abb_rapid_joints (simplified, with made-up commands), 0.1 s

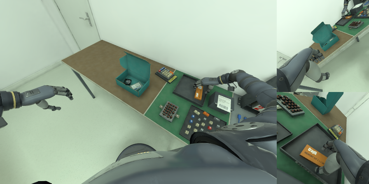R joints 17 74 -30 54 126 -67 -92, 422 -609 840, 1 2 -100, 68 74 2, 67, tips 15 5 125, 21 85 125, 4 88 125, -13 89 122, -27 91 108. L joints -1 78 4 125 101 -54 -26, 425 270 1036, 12 -17 -98, -56 80 -21, 51, tips 15 -14 124, 21 -80 125, 4 -80 125, -13 -81 122, -27 -83 109. Torso joints 725. Base. Head -15 54. Camera 121 -19 1427, 57 -15 -81, -26 -97 0
T_ROB_R: MoveAbsJ [16.8,74.4,-30.4,53.8,126.0,-67.0,-91.7], v10, fine, tool0;
T_ROB_R: g_MoveTo 66.7;
T_ROB_R: Set_thumb [15.1,4.9,124.5];
T_ROB_R: Set_index [20.9,85.1,125.2];
T_ROB_R: Set_middle [4.1,88.2,125.5];
T_ROB_R: Set_ring [-12.6,89.4,121.9];
T_ROB_R: Set_little [-27.3,91.1,108.3];
T_ROB_L: MoveAbsJ [-0.7,77.6,4.1,124.8,101.2,-54.4,-26.2], v10, fine, tool0;
T_ROB_L: g_MoveTo 51.4;
T_ROB_L: Set_thumb [14.6,-13.9,124.2];
T_ROB_L: Set_index [20.9,-80.2,125.2];
T_ROB_L: Set_middle [3.9,-80.4,125.0];
T_ROB_L: Set_ring [-12.6,-80.6,121.6];
T_ROB_L: Set_little [-27.4,-83.0,109.1];
Set_torso [725.2];
Set_base [0.0,0.0,0.0];
Set_head [-14.9,54.0];

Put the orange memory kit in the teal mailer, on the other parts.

T_ROB_R: MoveAbsJ [17.2,72.4,-30.5,51.6,125.0,-67.0,-93.1], v150, fine, tool0;
T_ROB_R: g_MoveTo 59.0;
T_ROB_R: Set_thumb [15.1,8.9,124.5];
T_ROB_R: Set_index [20.9,80.1,125.2];
T_ROB_R: Set_middle [4.1,83.2,125.5];
T_ROB_R: Set_ring [-12.6,85.4,121.9];
T_ROB_R: Set_little [-27.2,82.8,109.7];
T_ROB_L: MoveAbsJ [-1.0,77.6,4.4,124.9,101.2,-54.4,-26.2], v20, fine, tool0;
T_ROB_L: Set_thumb [14.7,-13.6,124.2];
T_ROB_L: Set_index [20.9,-80.5,125.1];
T_ROB_L: Set_middle [4.0,-79.9,125.3];
T_ROB_L: Set_ring [-12.5,-80.7,121.6];
T_ROB_L: Set_little [-27.5,-82.4,109.1];
Set_base [0.1,0.0,0.0];
